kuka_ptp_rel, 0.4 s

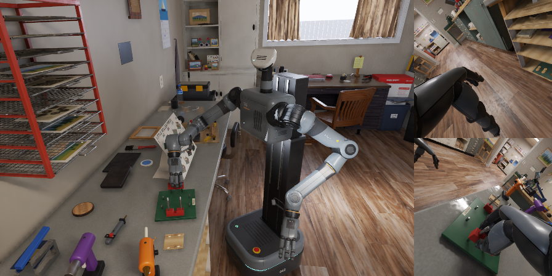R joints 42 34 -47 99 64 -63 -16, 571 0 820, 2 0 -100, 33 95 1, 14, tips 17 30 124, 25 61 124, 6 60 124, -14 60 121. L joints -53 37 -9 116 -21 -43 84, 240 435 634, 0 0 -100, -71 -70 0, 96, tips 17 13 122, 29 -106 123, 6 -107 125, -18 -107 121. Torso joints 603. Base. Camera 902 1078 1568, -38 -83 -41, -90 43 -4

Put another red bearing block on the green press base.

R: PTP_REL {A1 -1.59, A2 -1.08, A3 -1.49, A4 -2.40, A5 -1.43, A6 2.88, A7 -1.85}
R: GRIP(0.0)
R: SET_thumb({thumb_x 1.2, thumb_y 0.0, thumb_z 0.0})
